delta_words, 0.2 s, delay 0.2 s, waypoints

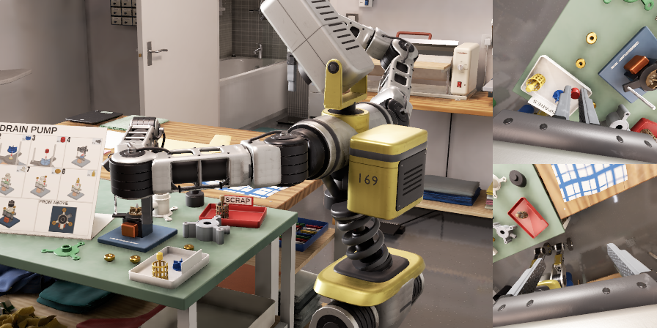R 165 345 2037, 0 100 0, 60 0 80, 110. L -229 585 1597, -1 100 0, 0 0 100, 15. Base. Camera 704, 0 27 96, 100 0 0

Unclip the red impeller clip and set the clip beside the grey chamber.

R right 0 L right 85 down 46 away 39 cw 21 close 14 B500500500
